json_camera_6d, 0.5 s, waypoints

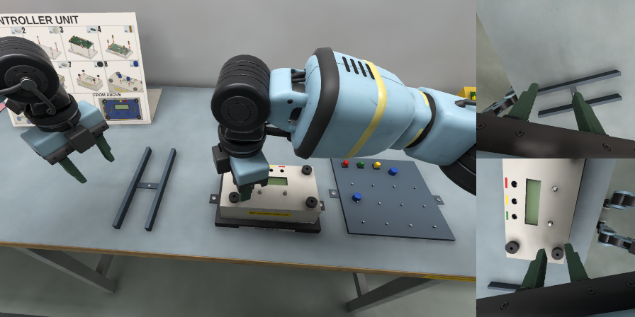R 6 54 446, 0 64 77, 31 73 -61, 29. L -294 15 478, 0 65 76, 54 -63 55, 55. Base. Head 4 50. Camera 1292, 0 -64 -77
{"right": {"position": [0.006, 0.054, 0.446], "rotation": [0.952, -0.237, 0.194, 0.306, 0.730, -0.611], "gripper": 0.029}, "left": {"position": [-0.294, 0.015, 0.478], "rotation": [-0.839, -0.415, 0.353, 0.545, -0.634, 0.549], "gripper": 0.055}, "base": [0.000, 0.000, 0.000], "head": [0.071, 0.871]}

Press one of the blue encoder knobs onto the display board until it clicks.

{"right": {"position": [0.184, 0.010, 0.473], "rotation": [0.756, -0.500, 0.422, 0.654, 0.578, -0.487], "gripper": 0.029}, "left": {"position": [-0.293, 0.015, 0.477], "rotation": [-0.838, -0.417, 0.353, 0.546, -0.634, 0.548], "gripper": 0.055}, "base": [0.000, 0.000, 0.000], "head": [0.070, 0.871]}
